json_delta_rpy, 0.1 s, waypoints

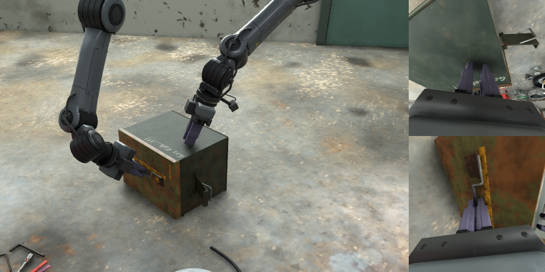R 168 -178 117, -65 32 -69, -62 30 72, 7. L 95 -48 213, 19 -33 -93, 87 49 0, 18. Base. Camera 1057 349 790, -82 -30 -48, -35 94 1

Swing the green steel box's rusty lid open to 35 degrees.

{"right": {"position": {"x": 0.0, "y": -1.1, "z": -3.6}, "rotation": {"roll": -0.4, "pitch": -0.5, "yaw": -0.2}, "grip": 0.00}, "left": {"position": {"x": 0.7, "y": -0.5, "z": -7.8}, "rotation": {"roll": 0.1, "pitch": -0.1, "yaw": 0.0}}, "base": {"forward": 0.2, "left": -0.1, "turn_left": 0.0}}
